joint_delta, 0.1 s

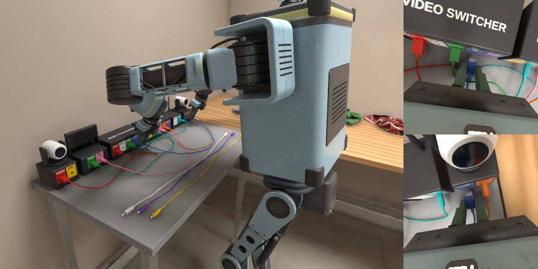R joints 86 34 -103 71 67 -45 41, 619 -243 853, 43 7 -90, 16 -99 0, 20. L joints 87 30 -107 89 50 -62 86, 545 173 852, 42 8 -91, 17 -98 0, 20. Torso joints 505. Base. Camera -282 781 1320, 57 -72 -39, -77 -64 4

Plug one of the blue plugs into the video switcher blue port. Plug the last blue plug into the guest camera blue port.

R498485502475509501486480 L507490490478513509493480 B500500500
